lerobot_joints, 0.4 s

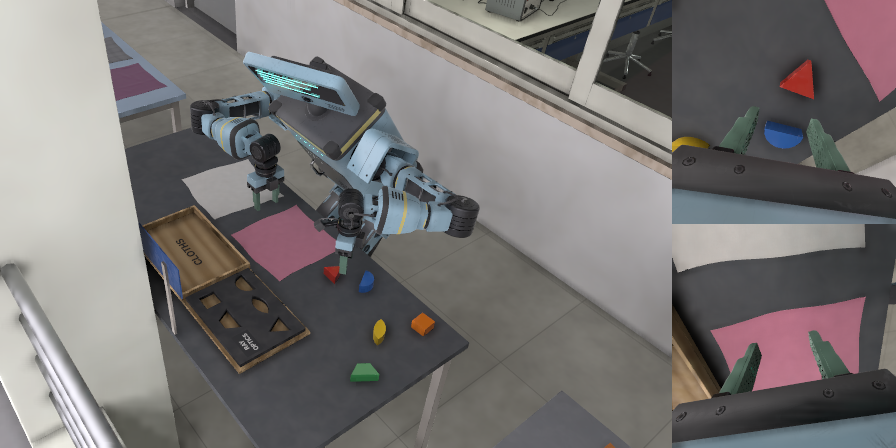R joints 129 6 -83 106 -83 96 10, 383 50 886, -1 0 -100, -100 -3 1, 60. L joints 65 95 -19 131 101 -97 -14, 351 414 889, 0 1 -100, -80 -60 -1, 60. Torso joints 291. Base. Camera 1268 1388 2153, -51 -57 -64, -78 62 6
{"right_j1.pos": 129.0, "right_j2.pos": 5.7, "right_j3.pos": -82.5, "right_j4.pos": 106.3, "right_j5.pos": -82.9, "right_j6.pos": 96.1, "right_j7.pos": 9.7, "right_grip.pos": 54, "left_j1.pos": 65.3, "left_j2.pos": 95.0, "left_j3.pos": -18.9, "left_j4.pos": 131.3, "left_j5.pos": 100.7, "left_j6.pos": -96.6, "left_j7.pos": -13.7, "left_grip.pos": 55, "t1.pos": 291.3, "forward.pos": 0.0, "left.pos": 0.0, "turn_left.pos": 0.0}

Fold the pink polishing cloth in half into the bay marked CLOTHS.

{"right_j1.pos": 129.0, "right_j2.pos": 5.7, "right_j3.pos": -82.5, "right_j4.pos": 106.3, "right_j5.pos": -82.9, "right_j6.pos": 96.1, "right_j7.pos": 9.7, "right_grip.pos": 54, "left_j1.pos": 89.1, "left_j2.pos": 69.9, "left_j3.pos": -35.3, "left_j4.pos": 135.0, "left_j5.pos": 96.3, "left_j6.pos": -112.8, "left_j7.pos": -16.2, "left_grip.pos": 55, "t1.pos": 291.1, "forward.pos": -0.3, "left.pos": -0.2, "turn_left.pos": 0.0}
